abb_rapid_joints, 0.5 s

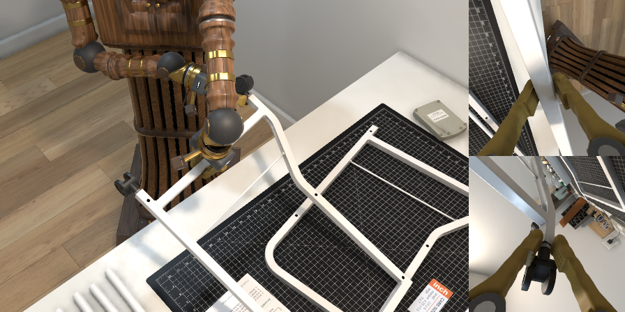R joints 14 -2 120 105 9 27 152, 351 239 983, 45 89 -7, -79 36 -50, 13. L joints 110 -11 -16 56 36 -75 130, 556 157 965, -27 -25 -93, -55 -75 37, 17. Torso joints 454. Camera 1299 251 1878, -65 -2 -76, -5 100 1
T_ROB_R: MoveAbsJ [14.0,-1.8,119.5,104.8,8.7,26.7,152.2], vmax, fine, tool0;
T_ROB_R: g_MoveTo 13.0;
T_ROB_L: MoveAbsJ [110.3,-11.4,-16.5,55.6,35.8,-75.4,129.6], vmax, fine, tool0;
T_ROB_L: g_MoveTo 17.3;
Set_torso [453.7];

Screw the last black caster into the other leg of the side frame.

T_ROB_R: MoveAbsJ [12.1,-2.8,120.8,104.7,10.7,26.5,151.4], vmax, fine, tool0;
T_ROB_R: g_MoveTo 2.6;
T_ROB_L: MoveAbsJ [110.4,-11.4,-16.4,55.7,35.9,-75.3,129.6], vmax, fine, tool0;
T_ROB_L: g_MoveTo 0.2;
